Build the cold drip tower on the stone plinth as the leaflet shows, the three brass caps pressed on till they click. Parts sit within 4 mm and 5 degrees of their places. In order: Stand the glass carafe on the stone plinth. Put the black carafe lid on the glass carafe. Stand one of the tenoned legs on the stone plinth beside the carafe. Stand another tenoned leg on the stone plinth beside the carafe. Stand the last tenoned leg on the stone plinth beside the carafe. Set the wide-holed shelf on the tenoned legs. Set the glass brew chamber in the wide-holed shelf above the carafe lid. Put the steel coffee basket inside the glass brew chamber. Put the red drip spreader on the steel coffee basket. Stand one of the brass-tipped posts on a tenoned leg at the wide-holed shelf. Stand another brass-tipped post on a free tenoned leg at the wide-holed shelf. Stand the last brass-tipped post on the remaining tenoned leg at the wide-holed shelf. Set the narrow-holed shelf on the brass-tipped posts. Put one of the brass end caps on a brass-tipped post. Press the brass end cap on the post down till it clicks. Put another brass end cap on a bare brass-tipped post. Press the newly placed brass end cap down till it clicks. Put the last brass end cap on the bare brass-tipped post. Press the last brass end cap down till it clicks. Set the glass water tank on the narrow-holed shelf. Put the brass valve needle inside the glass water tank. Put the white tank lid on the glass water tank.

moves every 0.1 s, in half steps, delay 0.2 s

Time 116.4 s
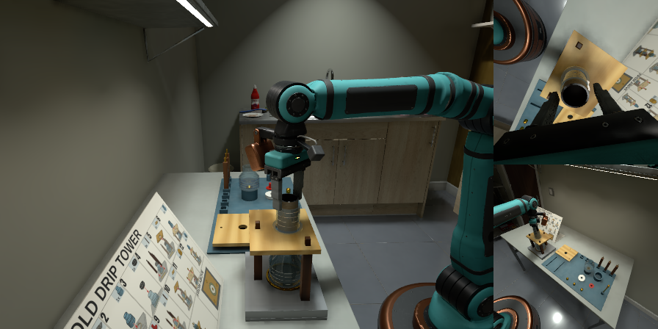C520 R523581412501600499429500429065

R502436538
R504452572500496500500
R505478605500494500500
R506504629500492500500
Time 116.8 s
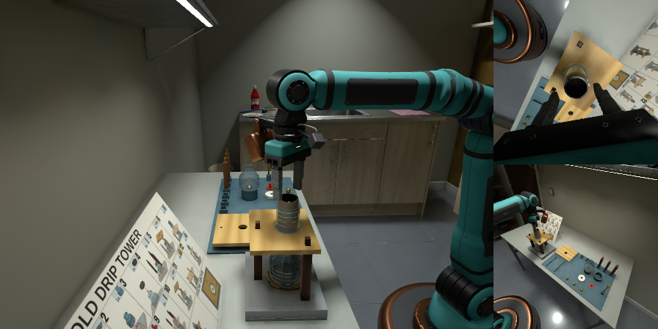C520 R522574414501600499430500429065

R503524639500490500500
R504536642500488500500
R504540643501486501500
R505540642501486501473
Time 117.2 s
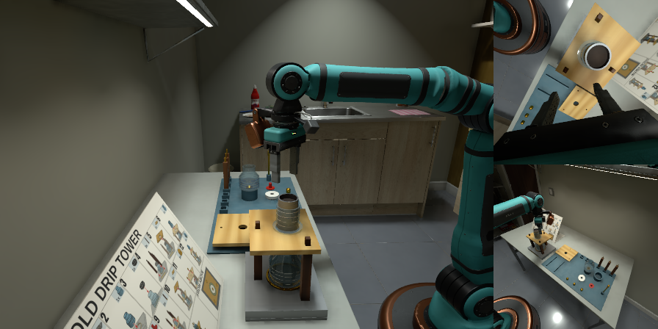C520 R523573433501600499433500426065

R504540641501486502500
R504540641503484500500
R504542642503484500500
R503542642503484500500
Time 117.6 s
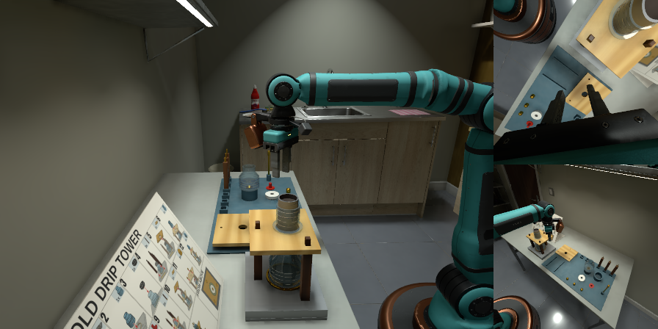C520 R523580457501600499439499421038

R504542641500484500500
R504540642500484500500
R503542643500484500500
R503542641503482501500
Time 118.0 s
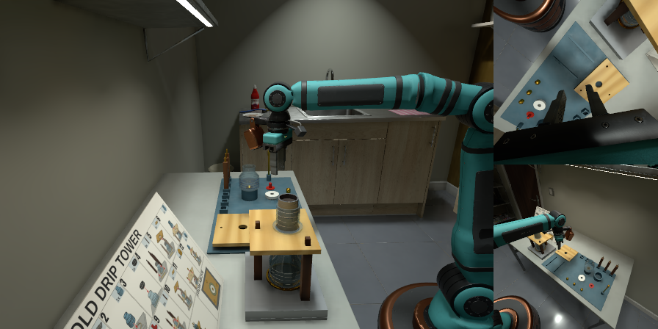C520 R523587480501600499446499416038

R503540641503482501500
R503540640503484501500
R504542640502484499500
R505542640502484499500
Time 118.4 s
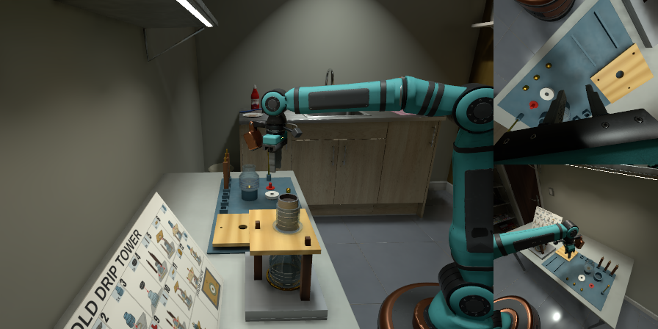C520 R524594504501600499455499411038

R504542639500484500500
R503542640501486502500
R503544639501486502500
R503550633503488501500
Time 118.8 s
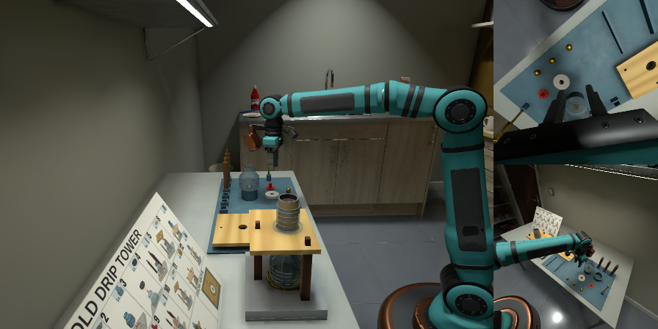C520 R524601528501600499463499407038

R503560628502488499500
R502572613502490499500
R503580589502492499500
R503576560
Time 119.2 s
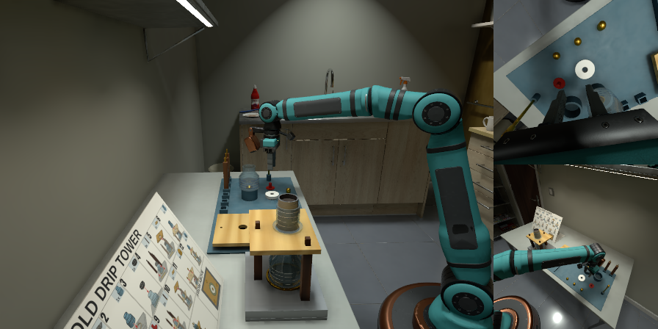C520 R524610551500600499470499405038

R503562532
R502542514
R501522504
hold
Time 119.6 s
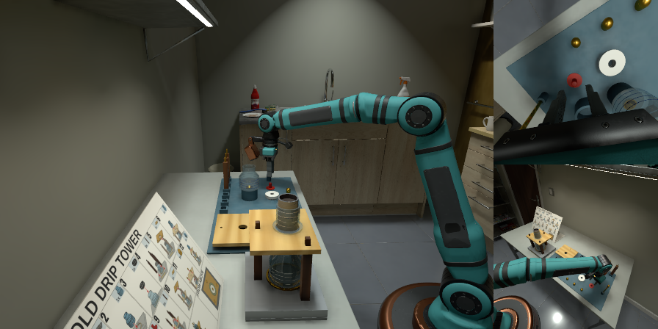C520 R524623563501600499474500404038

R502500499500498500500
hold
hold
hold
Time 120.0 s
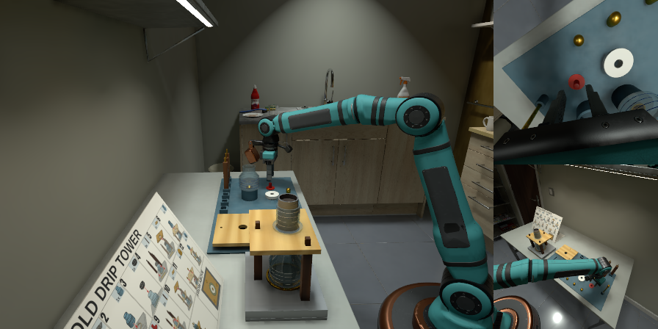C520 R524626564501600500474500403038

hold
hold
R501496496
R500496494
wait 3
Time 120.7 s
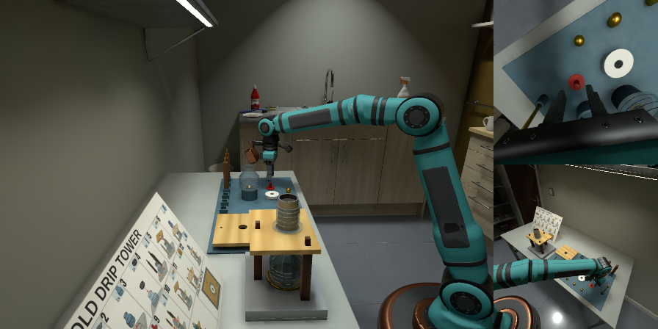C520 R524626564501600499475500403038

R501518496
R501536496
R499546496
R499542498
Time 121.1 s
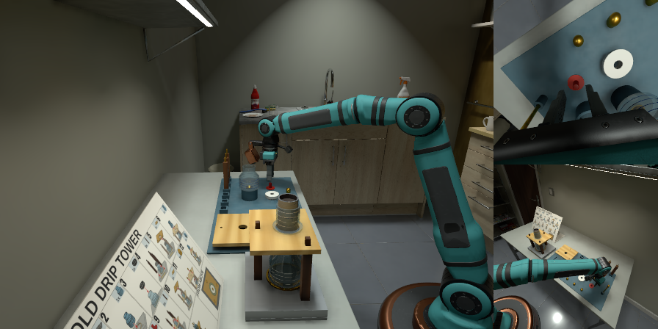C520 R524628563501600499475500403038

R501526498
hold
hold
hold
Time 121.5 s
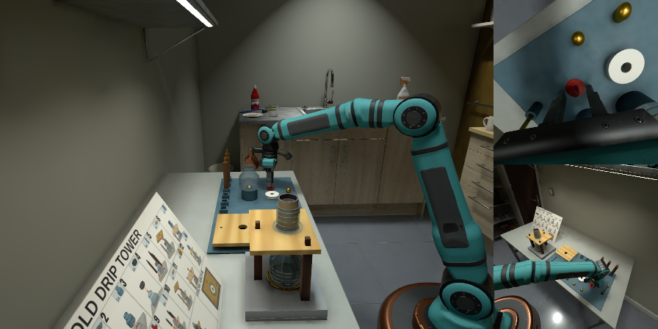C520 R524635563501600499475500403038

R502496499500500500472
hold
hold
hold
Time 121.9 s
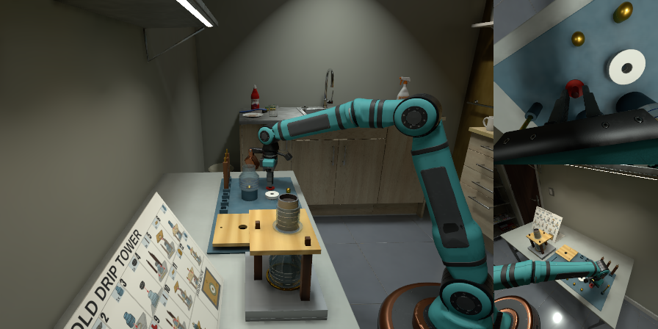C520 R524635563501600499475500403015

R501494498
R501474496501500502496
R500450492
R501416479
R500394463
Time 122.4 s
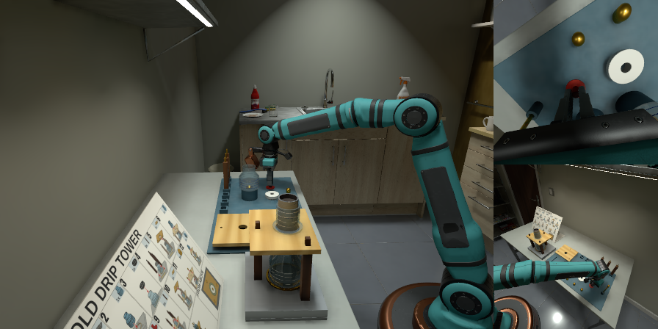C520 R524633563501600499475499403013

R501386440
R501392417
R501408396499500498500
R500424384
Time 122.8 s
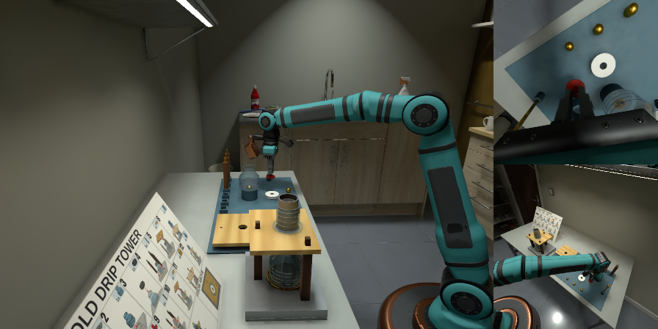C520 R524617557500600500475500403013

R500438376
R501446371
R502450367
R502452365
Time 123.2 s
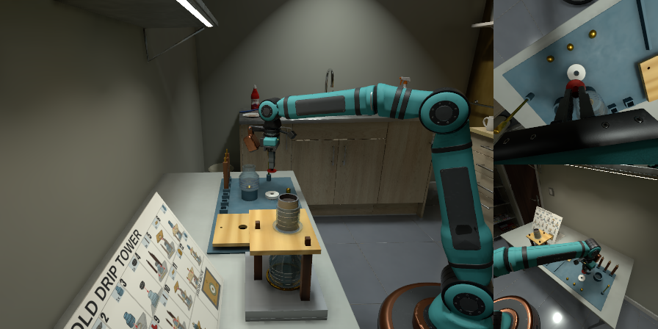C520 R524604538501600500474500403013

R500454366
R500454368
R500454368
R502454367
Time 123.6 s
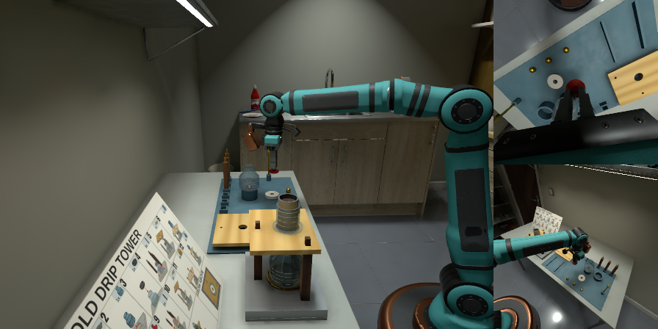C520 R524597516501600500474500403013

R500454368
R502454367
R500454368
R500452368
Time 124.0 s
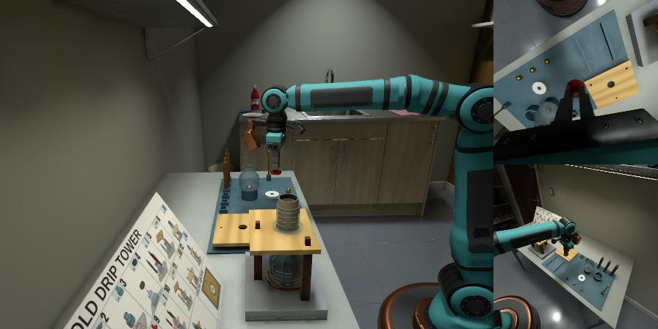C520 R524589494501600500474500403013

R500452368
R500454368
R502456367
R502454369
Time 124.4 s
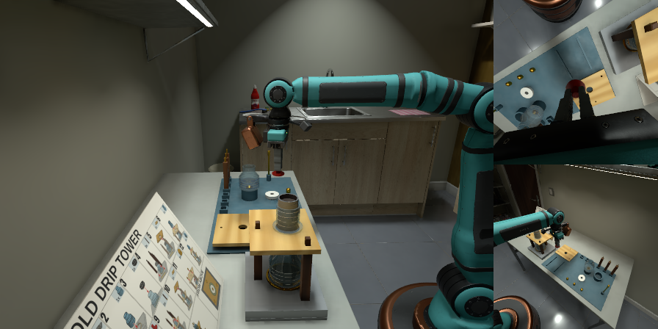C520 R523582472501600500474500403013

R502454369
R501454369
R500454368
R500456368
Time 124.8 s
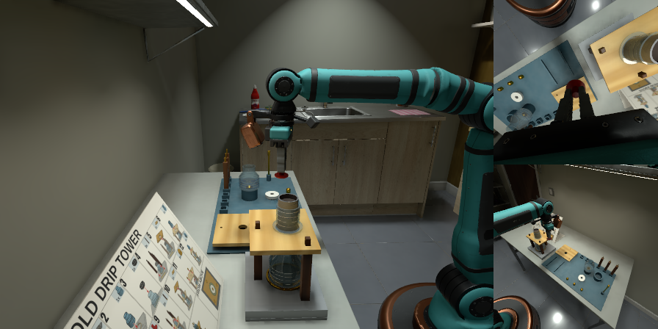C520 R523575449501600500474500403013

R501458369
R502466373
R501486388
R503508408
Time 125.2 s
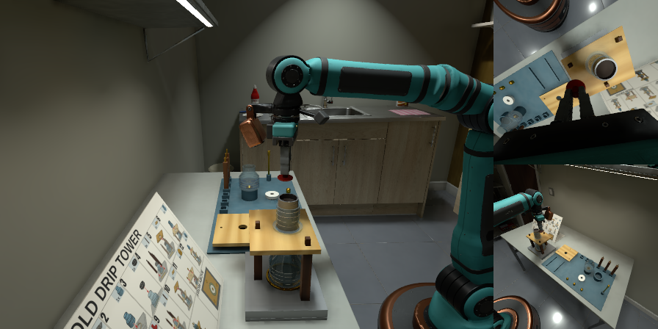C520 R523567427501600500474500403013

R503524439
R502530468
R501522489
hold
